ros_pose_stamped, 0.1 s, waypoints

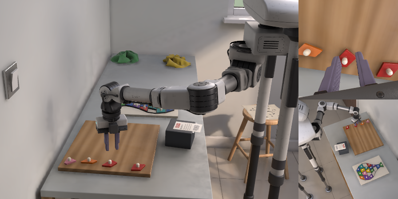R 741 124 80, 0 0 -100, -95 -31 0, 26. Base. Camera 579 1520 851, 2 -92 -38, -100 -2 2
pose: {position: {x: 0.7408, y: 0.1244, z: 0.0798}, orientation: {x: 0.810, y: -0.586, z: 0.002, w: 0.001}}
gripper: {position: 0.0261}
base: {forward: 0.0000, left: 0.0000, turn_left: 0.000}

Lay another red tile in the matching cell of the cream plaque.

pose: {position: {x: 0.7463, y: 0.1516, z: 0.0786}, orientation: {x: 0.828, y: -0.561, z: 0.001, w: 0.000}}
base: {forward: -0.0002, left: 0.0000, turn_left: 0.000}
